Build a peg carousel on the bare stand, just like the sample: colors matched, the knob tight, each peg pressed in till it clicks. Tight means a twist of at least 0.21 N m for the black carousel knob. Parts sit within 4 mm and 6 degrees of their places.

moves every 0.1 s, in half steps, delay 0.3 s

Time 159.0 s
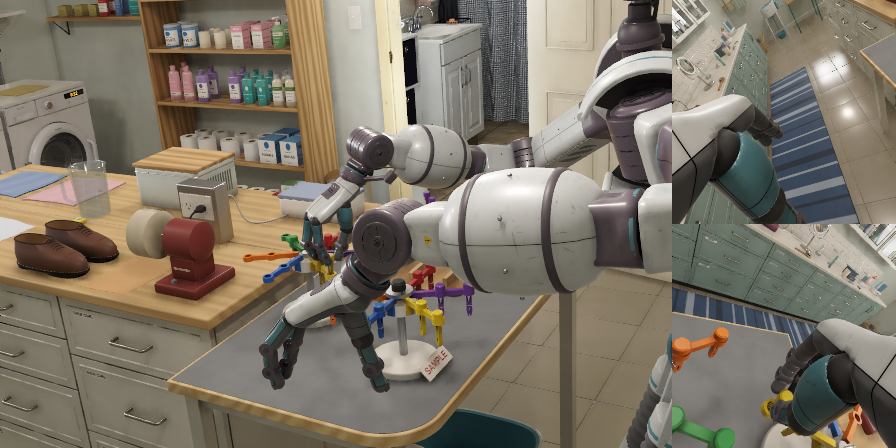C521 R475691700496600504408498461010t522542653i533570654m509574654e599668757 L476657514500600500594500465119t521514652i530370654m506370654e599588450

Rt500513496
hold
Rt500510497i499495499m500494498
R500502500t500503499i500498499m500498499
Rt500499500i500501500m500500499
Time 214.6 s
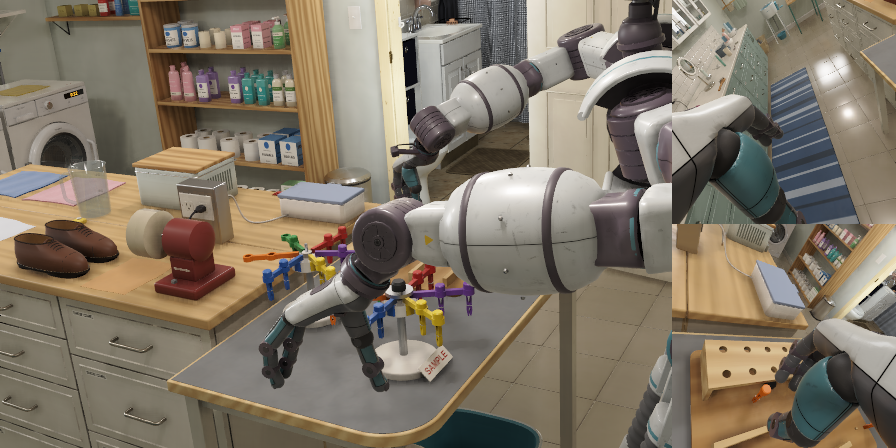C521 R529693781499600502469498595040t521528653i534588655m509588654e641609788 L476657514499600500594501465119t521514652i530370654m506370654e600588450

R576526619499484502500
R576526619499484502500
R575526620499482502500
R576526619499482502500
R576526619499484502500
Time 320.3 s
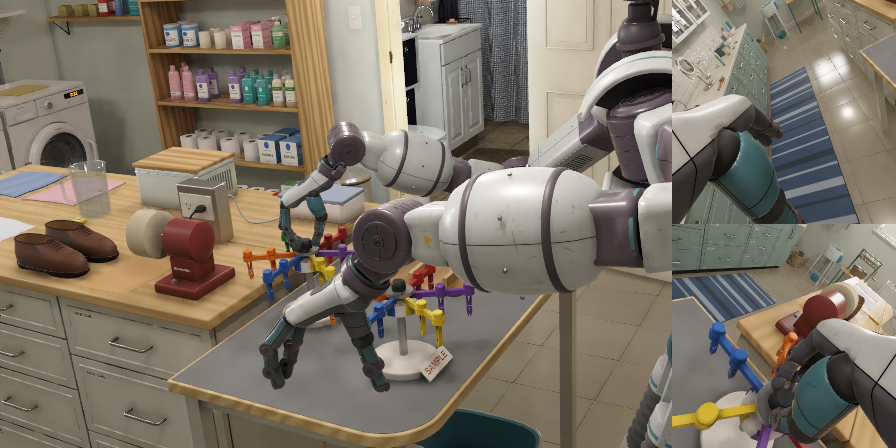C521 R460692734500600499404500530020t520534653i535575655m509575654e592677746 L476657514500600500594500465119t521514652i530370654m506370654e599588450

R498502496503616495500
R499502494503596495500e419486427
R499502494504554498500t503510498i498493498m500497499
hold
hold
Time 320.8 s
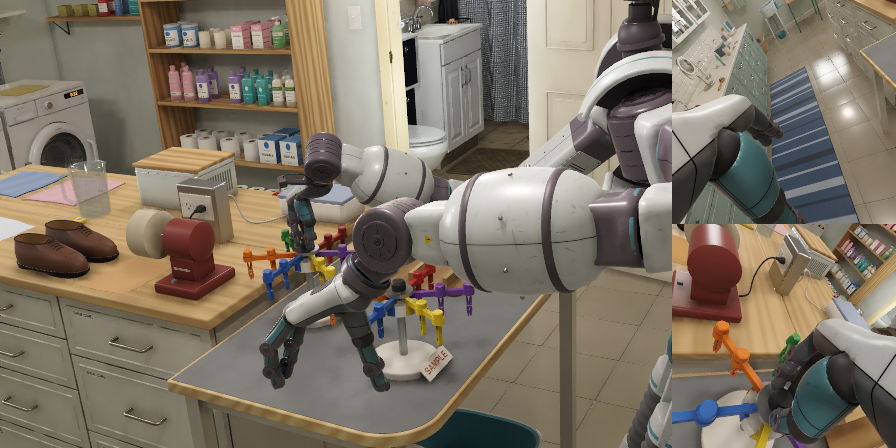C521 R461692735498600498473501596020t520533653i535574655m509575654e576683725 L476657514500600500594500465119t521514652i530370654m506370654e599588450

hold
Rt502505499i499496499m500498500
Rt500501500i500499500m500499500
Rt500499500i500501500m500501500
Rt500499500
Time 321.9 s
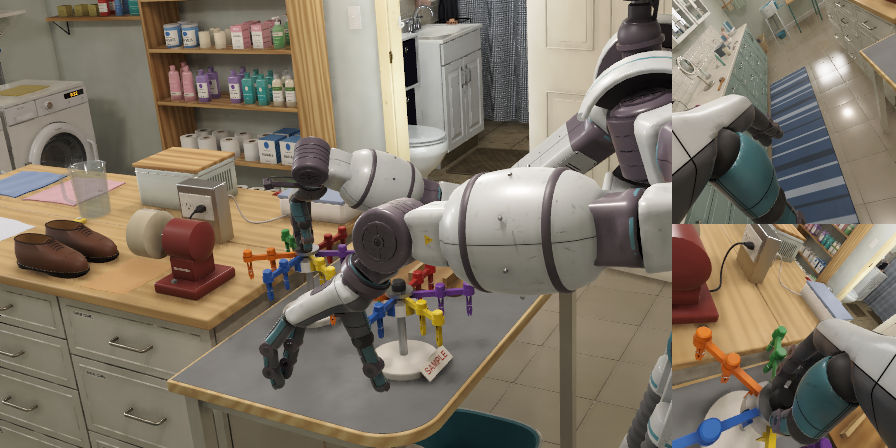C521 R460692734499600500487500599025t519532653i534577655m509577655e571681721 L476657514500600500594500465119t521514652i530370654m506370654e599588450

Rt501503500i500501500
Ri500498500m500498500
R500500500500480500500m500499500
R499500502500438500500
R501500503500402500500
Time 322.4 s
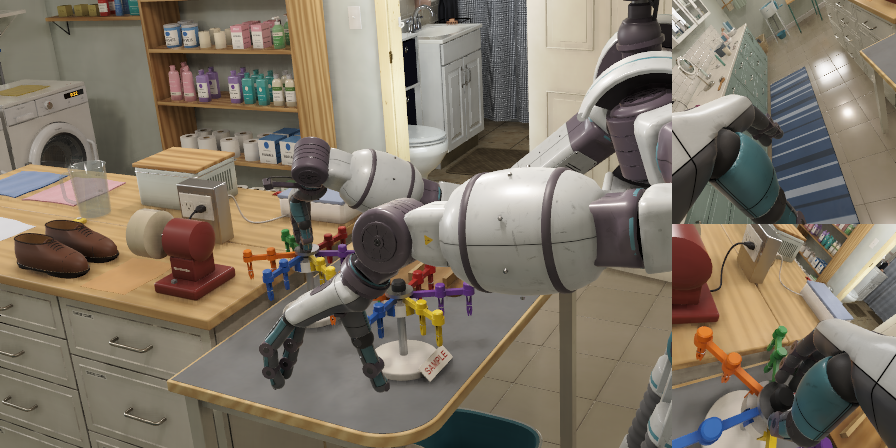C521 R460692734499600500487500599037t521529653i533587654m509587654e571681720 L476657514500600500594500465119t521514652i530370654m506370654e599588450

R505500503499386502500e588498590
R503498502499384502500
R502498501498384503500
R498500499498386503500
R500500500495392504500
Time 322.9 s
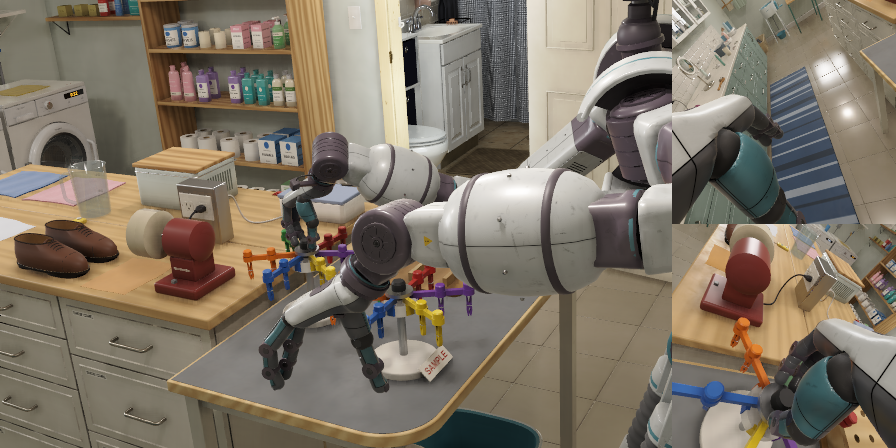C521 R460693734501600501435500576034t521531653i533585654m509586654e582682733 L476657514500600500594500465119t521514652i530370654m506370654e599588450

R500498500496398502500
R502500501496400502500
R500500500496400502500e473448528
R498500499494398501500e460422536
R497498501497398501500e441416525
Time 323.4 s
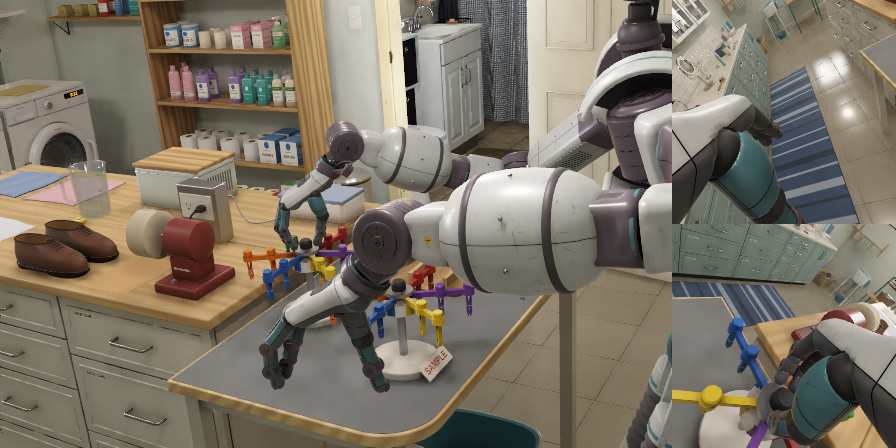C521 R461693734500600502400501490034t521531653i533585654m509586654e593674749 L476657514500600500594500465119t521514652i530370654m506370654e599588450

R498498503497398501500
R498500499498394499500
R497498498498390499500
R497496498499388497500
R499498497499406497500
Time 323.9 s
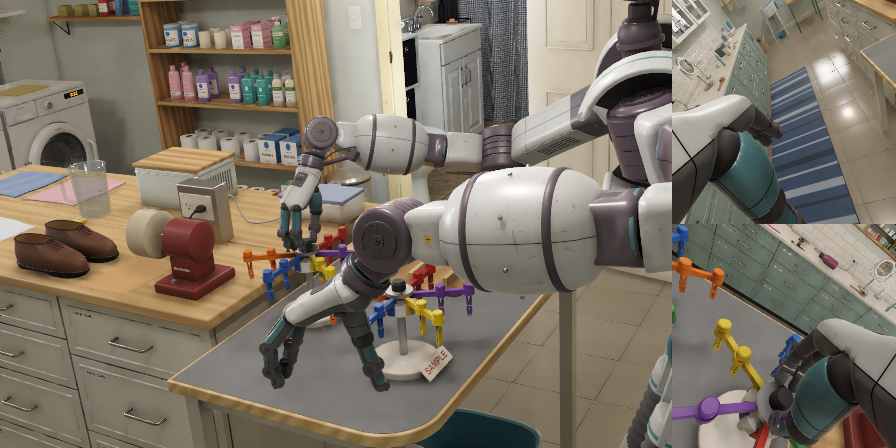C521 R461693734499600501445500417034t521531653i533585654m509586654e581657754 L476657514500600500594500465119t521514652i530370654m506370654e599588450

R499498497501446498500
hold
R503500499502498497500
R502498501
hold
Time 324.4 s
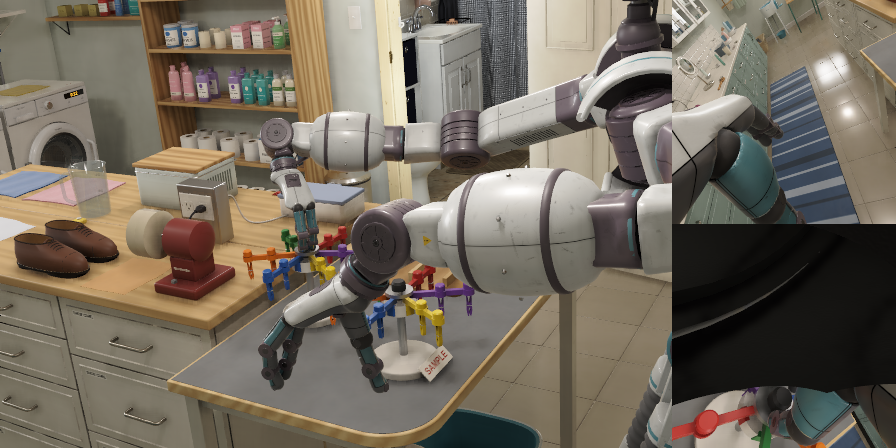C521 R460692734498600499522499402034t521531653i533585654m509586654e559644742 L475658514500600500594500465119t521514652i530370654m506370654e599588450

Rt500502500i500498500m500497500
Rt500504500i500496500m500496500
R500498500t500504500m500496500
Rt500504500i500496500m500496500
Rt500499500i500496500m500496500
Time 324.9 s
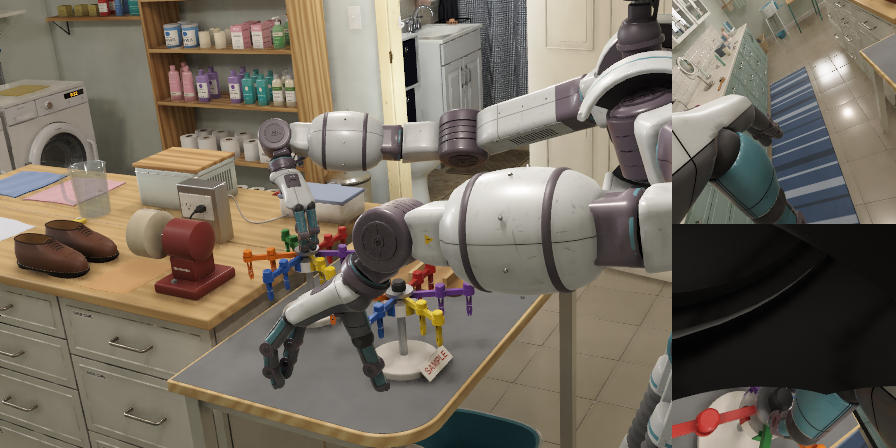C521 R460692734500600500523500403033t521531653i533585654m509585654e558643742 L476657514500600500594500465119t521514652i530370654m506370654e599588450

Ri500496500m500496500
Ri500496500m500496500
Ri500501500m500496500
Rm500496500
Rm500495500
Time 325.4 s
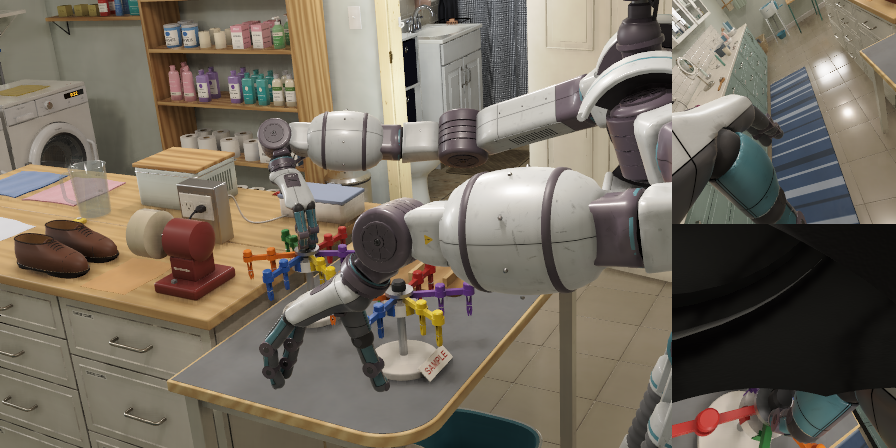C521 R460692734500600500523500403026t521533653i533579654m509578654e558643742 L476657514500600500594500465119t521514652i530370654m506370654e599588450

Rt501503500i500499500m500500499
Rt501507499i500497500m500499499
Rt501505499
Rt500505499m500497499
Rt500505499i500497499
Rt500506499m500496499
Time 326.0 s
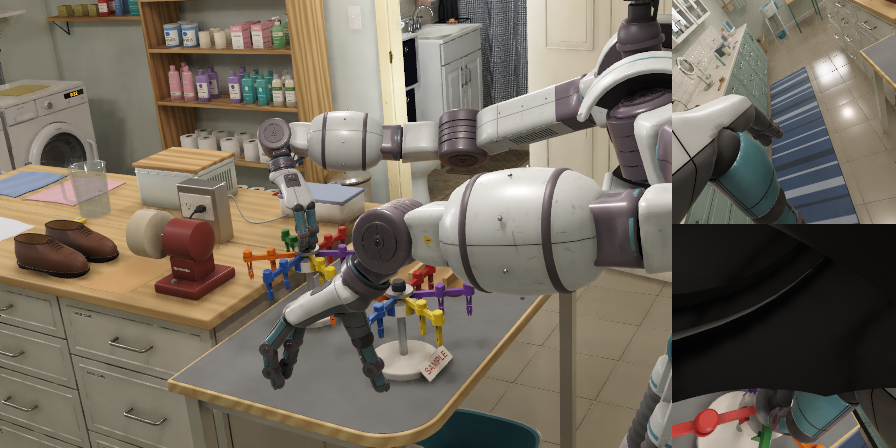C521 R460692734500600500523500403023t521534653i534578655m509576654e558643742 L476657514500600500594500465119t521514652i530370654m506370654e599588450

R500500500500520500500
R500500500500562500500e564540544
R503500502500598500500
R505500503497610501500t501508499
R503500502496610502500t503509498i499496499m500497498
R504500498498608503500m500496498e601570526
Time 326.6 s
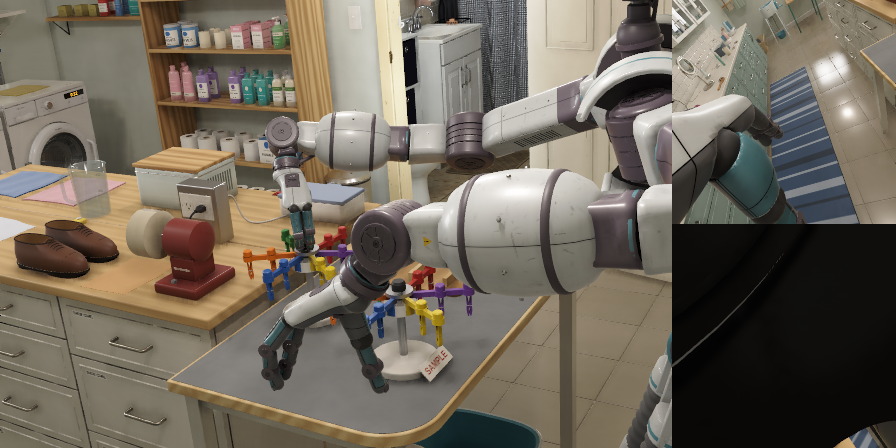C521 R460692734500600501496501400021t520534653i534577654m509574654e562646745 L475658514500600500594500465119t521514652i530370654m506370654e599588450

R502500497499606502500m500495498e581594485
R502500497499604502500e558604455
R504500498499602502500
R504500498502602501500e531560466
R502500497502604501500
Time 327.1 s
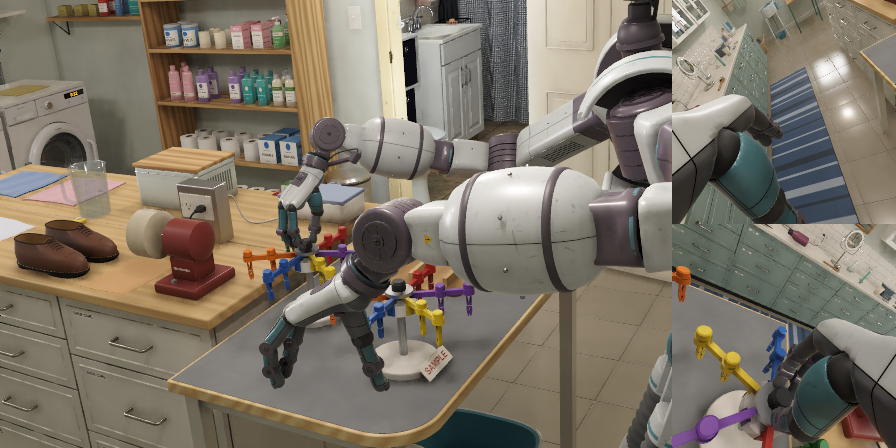C521 R460692734501600500416501445021t520535653i534577654m509575654e586664753 L476657515500600500594500465119t521514652i530370654m506370654e599588450

R501500496502608501500
R501500496503612499500
R499502494501614498500
R498502496501616498500
R496500495502616497500
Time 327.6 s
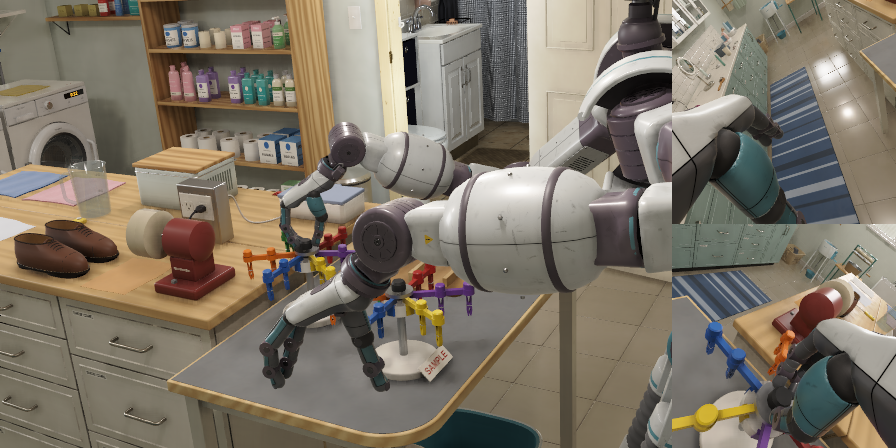C521 R461692735499600499406500533020t520535653i534578654m509575654e592680743 L476657515500600500594500465119t521514652i530370654m506370654e599588450

R496502495503616495500t504509498m500497499e407488416
R496500495505588496500e427476447
R496500495505544496500
hold
hold
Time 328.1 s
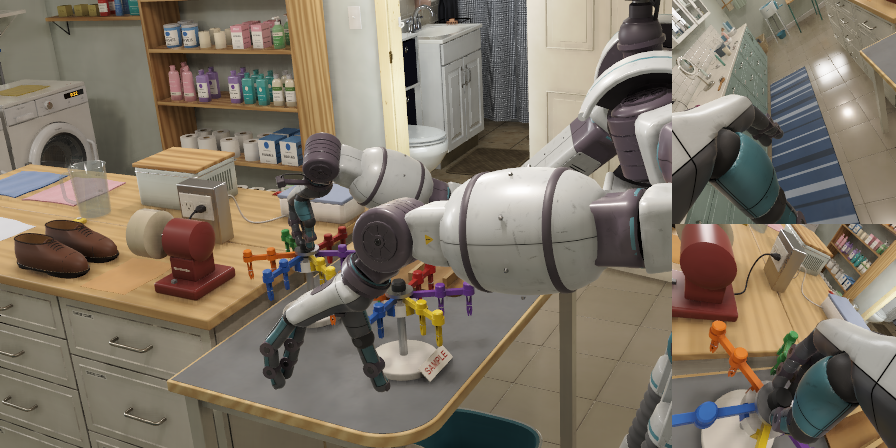C521 R461692734498600498477501597021t520534653i534577654m509574654e575684722 L476657514500600500594500465119t521514652i530370654m506370654e599588450

R500500500500500500500
hold
hold
hold
hold
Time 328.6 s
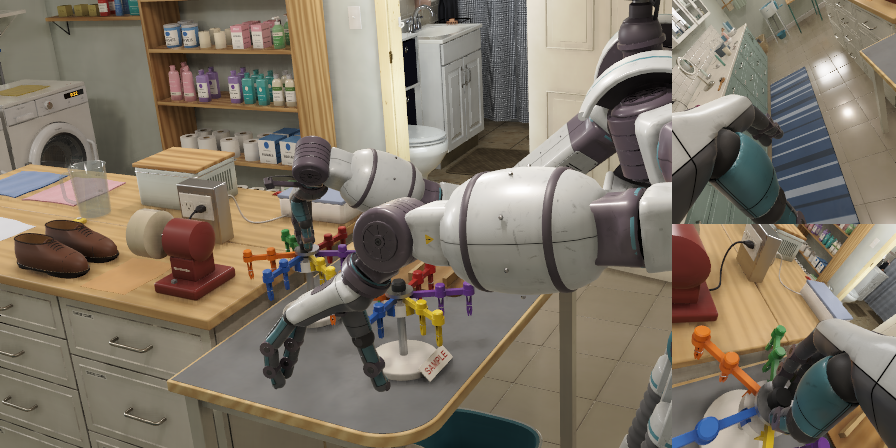C521 R461692734499600500487500599021t521534653i534577654m509574654e571682720 L476657514500600500594500465119t521514652i530370654m506370654e599588450

R500500500
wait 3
Rt502506499i499497499m500498499
R496502499t500501500i500499500m500499500
Rt500499500i500501500m500501500
hold
Rt501499500i500501500m500502500
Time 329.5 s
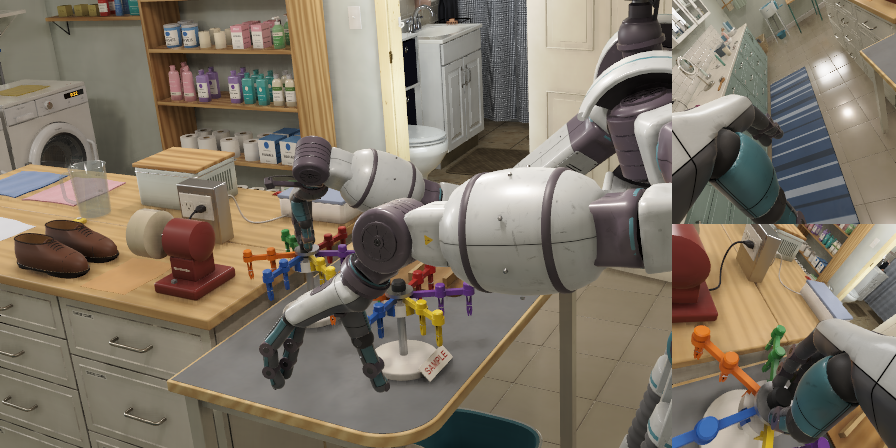C521 R461692734499600500487500599021t522534653i534577654m509574654e571682720 L476657514500600500594500465119t521514652i530370654m506370654e599588450

Ri500502500
Rt501496500i500504500m500504500
R498500499t500495500i500506500m500508500
Rt500497500m500511500
Rt499500500m500506500
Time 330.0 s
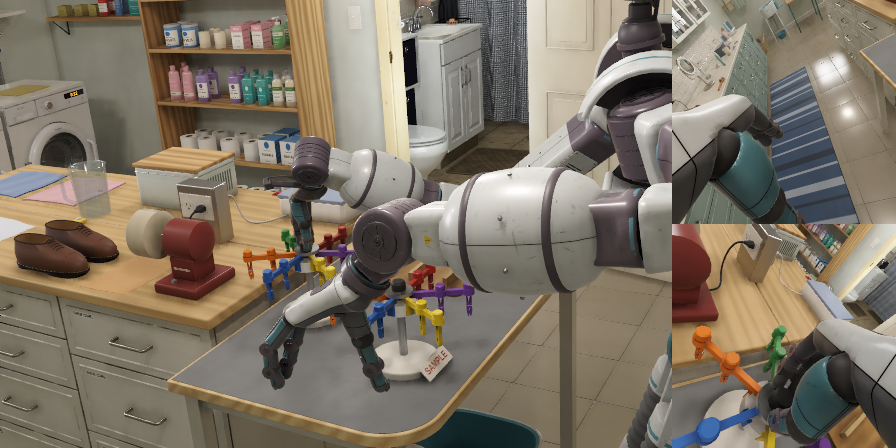C521 R461692734499600500487500599025t522532653i534579654m509577654e571682720 L476657514500600500594500465119t521514652i530370654m506370654e599588450

Rt500502500
Rm500499500
R500500500500486500500
R500500500502446501500
R502500501502408501500
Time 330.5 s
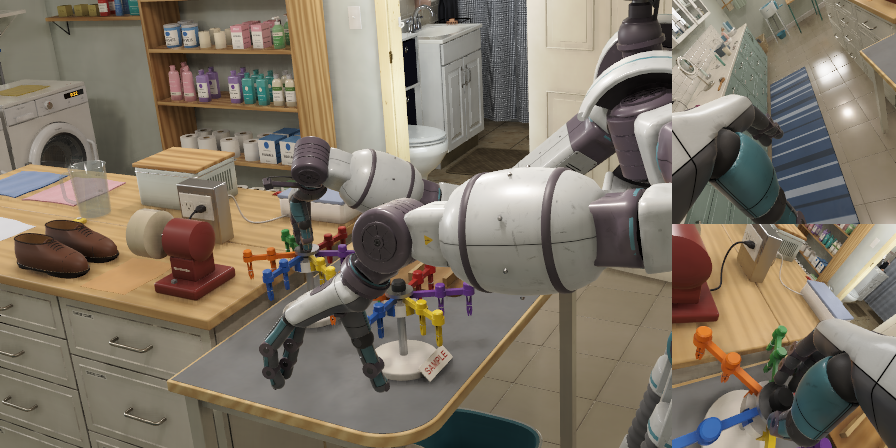C521 R461692734499600500487500599035t522530653i534585654m509586654e570682719 L476657514500600500594500465119t521514652i530370654m506370654e599588450

R505500503499388502500e587502589
R502496504498384503500
R502498504498384503500
R500498500498386503500
R500498500496392502500
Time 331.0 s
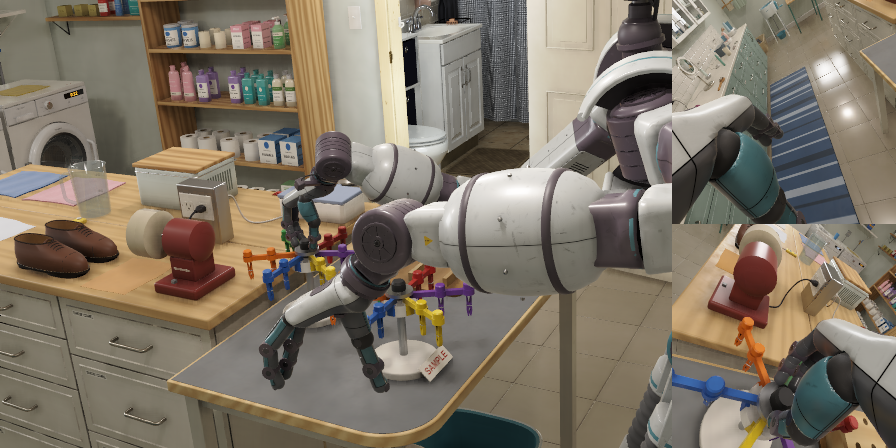C521 R461693734501600501431500572034t522530653i534585654m509586654e582683731 L476657514500600500594500465119t521514652i530370654m506370654e599588450

R499498502496398502500
R499496502496400502500
R499498502496400502500
R497496501494398501500e462424537
R498498499496398499500e447412534
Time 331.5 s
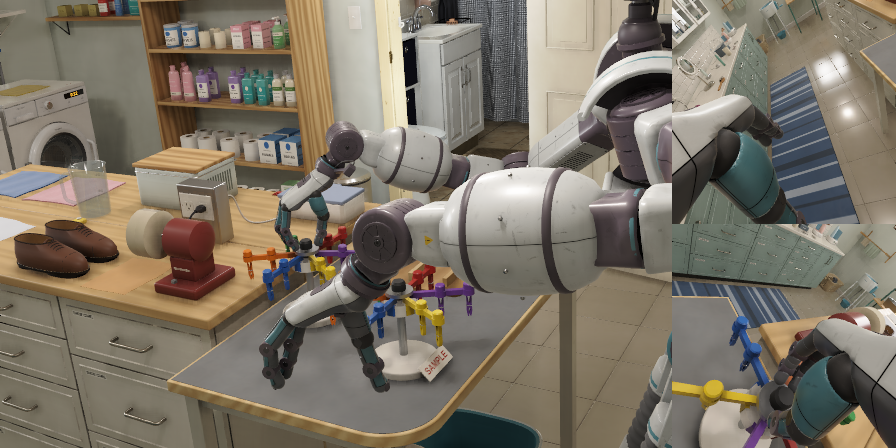C521 R461693734500600502401501485034t522530653i534585654m509586654e593675748 L476657514500600500594500465119t521514652i530370654m506370654e599588450

R498494503497400501500
R500500500497396501500
R497500498498390499500
R497498498498386499500
R498496496499398497500
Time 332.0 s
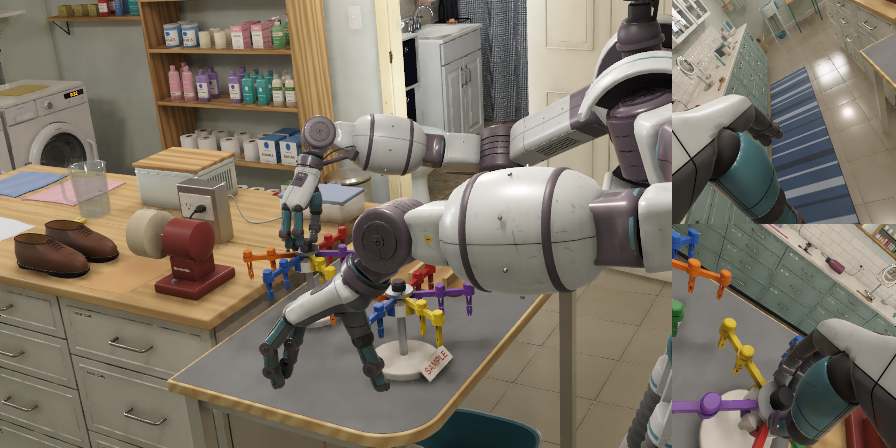C521 R461693734499600501449500414034t522530653i534585654m509586654e582658754 L476657514500600500594500465119t521514652i530370654m506370654e599588450

R499496497501438498500
hold
hold
hold
R499498502
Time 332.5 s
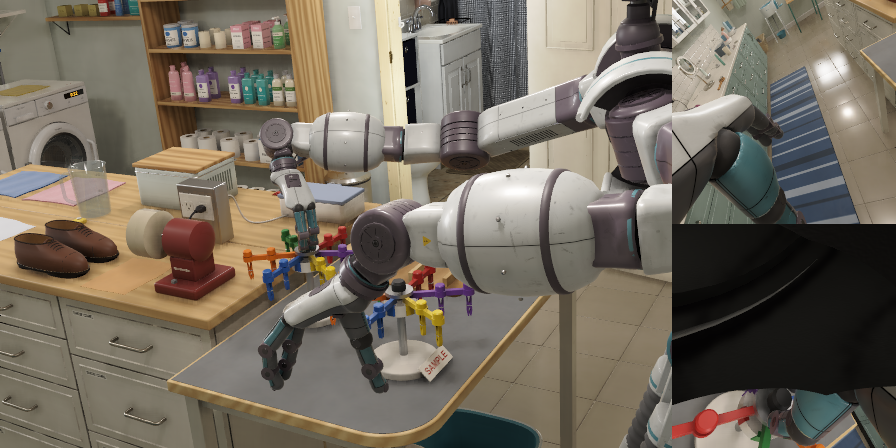C521 R460693734498600500522500403034t522530653i534585654m509586654e559644742 L475658514500600500594500465119t521514652i530370654m506370654e599588450

hold
Rt500504500i500496500m500496500
Rt500505500m500495500
Ri500495500
Rt500499500i500495500m500495500
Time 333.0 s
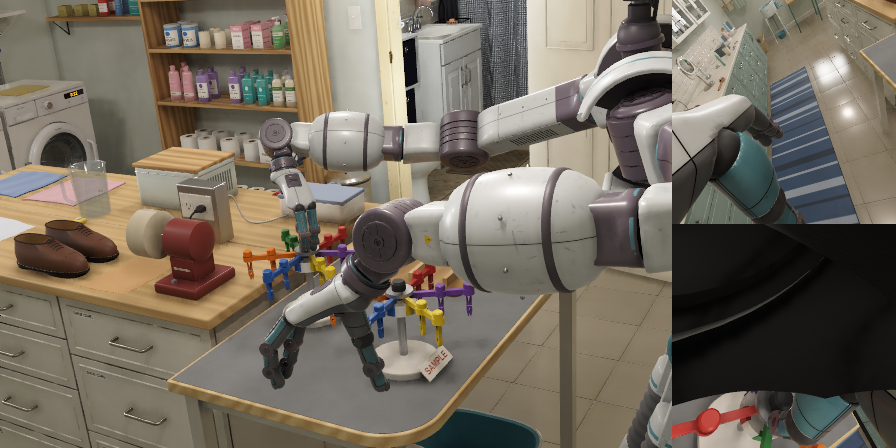C521 R461692734499600500522500403034t522530653i534585654m509585654e558644742 L476657514500600500594500465119t521514652i530370654m506370654e599588450

Ri500495500m500495500
Ri500495500m500495500
Ri499500500m500495500
Rt500503499i499499499m500499499
Rt500507499i499498499m500499499
